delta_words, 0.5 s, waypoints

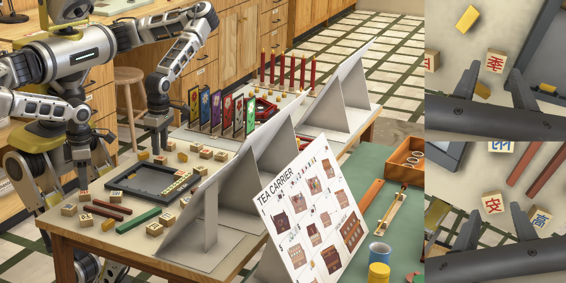R -357 822 1594, 0 100 1, 25 1 -97, 43. L -162 823 1822, 0 100 0, -39 0 -92, 43. Base. Camera 879, 0 40 92, 100 0 0

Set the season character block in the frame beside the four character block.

R right 0 L right 1 down 28 away 2 tipaway 0 B500500500
